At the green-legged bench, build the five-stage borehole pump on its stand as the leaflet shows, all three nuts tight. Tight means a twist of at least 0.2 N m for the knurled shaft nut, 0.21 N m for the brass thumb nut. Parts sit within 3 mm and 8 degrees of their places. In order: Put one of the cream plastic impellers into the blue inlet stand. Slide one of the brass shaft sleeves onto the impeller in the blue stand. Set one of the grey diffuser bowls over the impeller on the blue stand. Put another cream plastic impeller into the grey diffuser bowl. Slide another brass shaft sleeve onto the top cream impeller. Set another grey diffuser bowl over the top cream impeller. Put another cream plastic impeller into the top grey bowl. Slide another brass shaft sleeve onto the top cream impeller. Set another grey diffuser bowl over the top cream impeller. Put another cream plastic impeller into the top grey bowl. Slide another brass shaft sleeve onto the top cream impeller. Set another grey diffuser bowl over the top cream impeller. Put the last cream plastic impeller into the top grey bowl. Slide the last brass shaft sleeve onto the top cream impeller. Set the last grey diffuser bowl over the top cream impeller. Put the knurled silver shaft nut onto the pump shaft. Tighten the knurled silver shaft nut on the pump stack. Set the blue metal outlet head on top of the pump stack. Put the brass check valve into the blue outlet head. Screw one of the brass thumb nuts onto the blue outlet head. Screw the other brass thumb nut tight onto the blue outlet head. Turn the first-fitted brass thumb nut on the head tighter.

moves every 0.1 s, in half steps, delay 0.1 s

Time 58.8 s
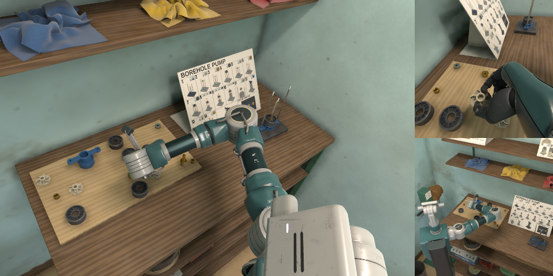C547 R475696409460577550578500563016t515525624i515567625m507545564r490543557l478541552e546643394

R595464550500506500500m500499502r500499502l501499502
R598464550502506499500
R598464550502508499500
R598464550
R595464550500506500500e598526471
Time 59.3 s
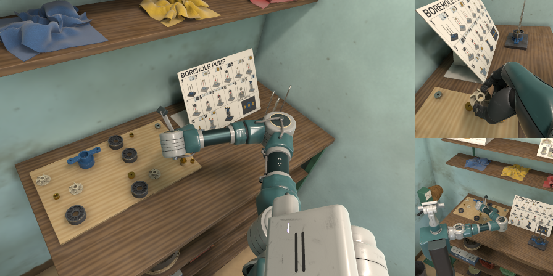C547 R499687423463577552581500558015t515525624i516567625m507544566r490542559l479540553e574645393

R597462549501506502500
R597464549501506502500e589510463
R597464549502506499500e583484462
R595464550502506499500e575470461
R595462550500506500500e571474458
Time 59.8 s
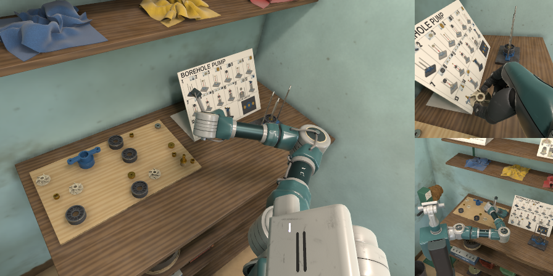C547 R524678436465577553584500555015t515525624i516567625m507544566r490542559l479540553e598648384

R595462550500506500500e561490458
R595462550500506500500
R595464550503506500500
R594464548503506500500e545500463
R594464548500506500500e532504469
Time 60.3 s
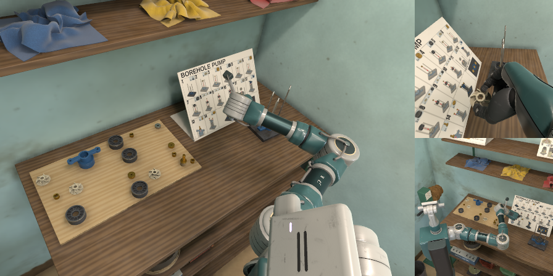C547 R546670448467577555586501551015t515525624i516567625m507544566r490542559l479540553e614645373

R594464548500506500500e527504473
R592464549502506499500
R594466548502506499500t500505499i500494498m500500501e515496484
R592466549500506500500i500495499e512498489
R592474549501506502500t500504499e507498493
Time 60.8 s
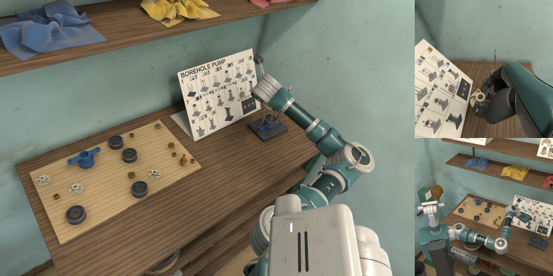C547 R573660462470577556589501546016t515525624i515567625m507544566r490542559l479540553e621645366

R592482549502506499500t500505499e505500494
R591494548502506499500t500506499i501494498m500501500e502502499
R586504544t500507499i501493498m500501499r500501499l500501499e500506500
R566508534502504499500t500508499i501491498m500501498r500501498
R545508524t500510498i501490498m500500497l500501498
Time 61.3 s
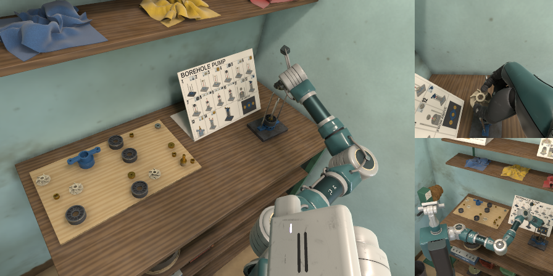C547 R597658475472577557591501543016t515525624i515567625m507545566r490542558l479541553e623645364

R520506510t501511498i502489498m500500498r500501498
Rt500507498i501493498
Rt500504499i500496499
R496498498i500496499m500500502r500499501l500499501
R496502498r500499502l500499502
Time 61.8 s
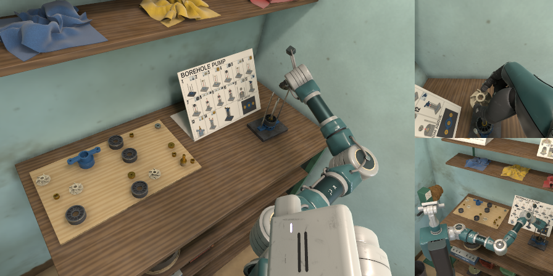C547 R602659477473577558591500542016t515525624i515567625m507545564r490543556l478542551e623645364

R493516500m500500502
R490534500
R490548500
R493552497e498522501
R496542498e497522502
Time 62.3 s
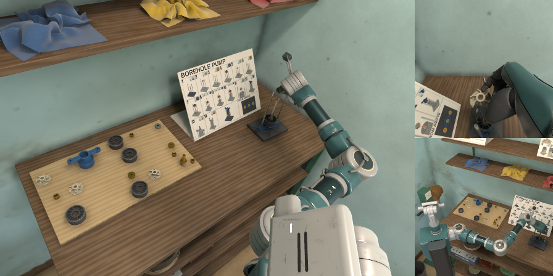C547 R600667478473577558591500542016t515525624i515567625m507545566r490542558l478541553e623646364

R498528497
R498520497
R498518497
R499518498
R499522498m500499501r500500501l501500501
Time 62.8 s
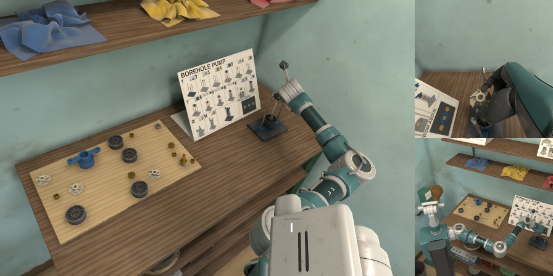C547 R600674477473577558591500542016t515525624i515567625m507545566r490542558l478541553e624650363

R499528498
R496534498
R496546498e495520504
R496558498e494530502
R497576500e492534503
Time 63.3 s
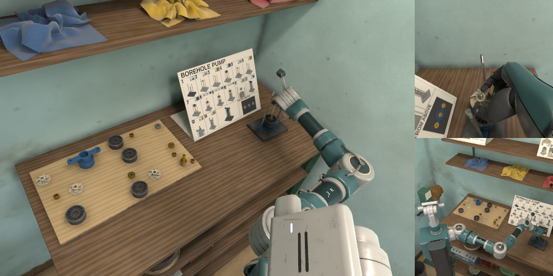C547 R600684477473577558591500542015t515525624i515567625m507544566r490542560l479541554e624652362

R496586498
R496578498e494512505
R496560498e493500507
R498538497e493496510
R499522498e495498506
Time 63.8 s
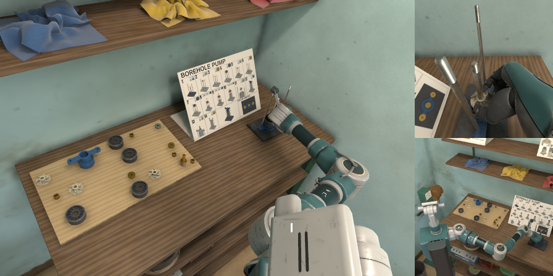C547 R600702477473577558591500542015t515525624i515567625m507544566r490542560l479541554e623657362

R499508498t501502499i501498499m500500502r500499501l500500501
R496504498t501499500i500502500m500501504r500500502l500499504
R496500498t501497500i500505500m500500504r500497504
Rr500498504l500500503
Rm500500502l500500502
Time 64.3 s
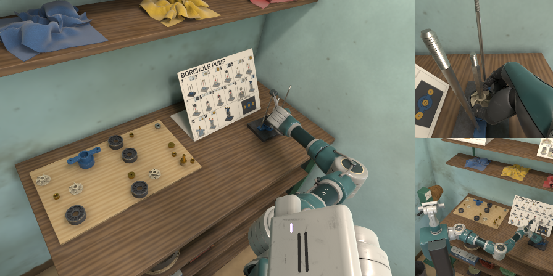C547 R600705478473577558591500542018t515523624i515570625m507544570r490540563l478540558e623657363

Rm499500504r500500502
hold
Rr500501501
Rm500500501r500501501
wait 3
R496498498
hold
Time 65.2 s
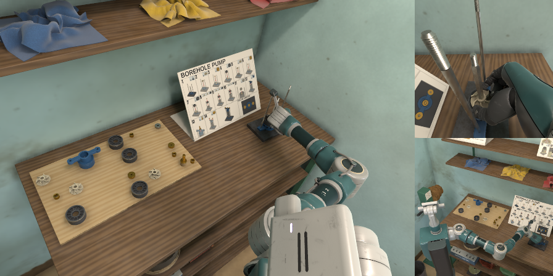C547 R600704478473577558591500542021t515522624i515573625m506543574r490540566l478540559e623657363

hold
R499480491
R503458483t500502500i500498500
R507428473t500504500i500495500e517478483
R509410469t499500500i500499500e521470478
R509396471t500504499i500496499m500500499r500500499e517462483
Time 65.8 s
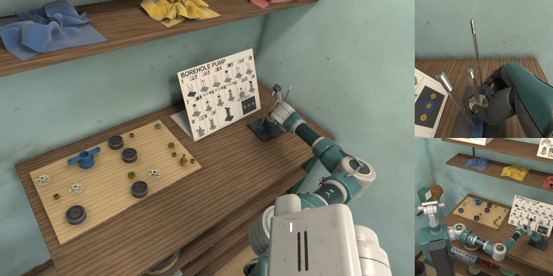C547 R601694474473577558591500542017t516524624i516570625m506543574r490540566l478540559e625654360

R506390478t499500500i500498500m500501500r499500500e510464490
R503386483t500501500e505462496
R503386483t500504500i500495499m500500499r500500499l501500499
R497388482t501510498i501490497m500500497r500500497l501500497e498456501
R485392479t500499500i499500500m500500501r500500501l500499501e495464506
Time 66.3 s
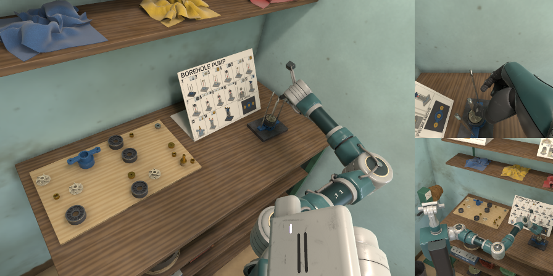C547 R603666469473577558591500541013t515527624i516566625m506544573r490540565l479540559e629643356

R450420479501498502500t500501500i500499500m500500501r500500501l500499501
R415452478501496502500t499495502i499506502m500500502r500500502l500500502
R393480478500496500500e473484534
R386492479500496500500e468492541
R384498480500496500500t500499500e464494543
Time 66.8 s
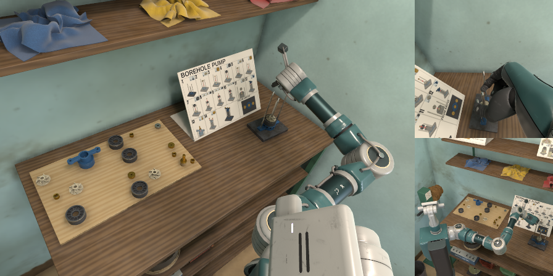C547 R586651464472577558590500543014t515526625i515567625m506544574r490540566l479539559e626636359

R384500480500494500500e460496546
R386500479e455494547
R386502479500496500500e447496550
R386506479500494500500e443500551
R386514479500492500500e444504548
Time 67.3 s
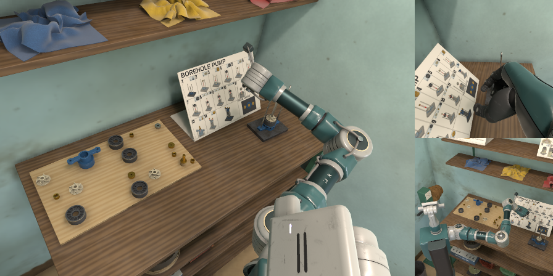C547 R558652459470577557588500547015t515526624i515568626m506544574r490540566l479539559e616634371

R390524481500488500500e447508543
R394534480500486500500e447508539
R397544481500484500500e450510534
R403552481500484500500
R406556482500482500500
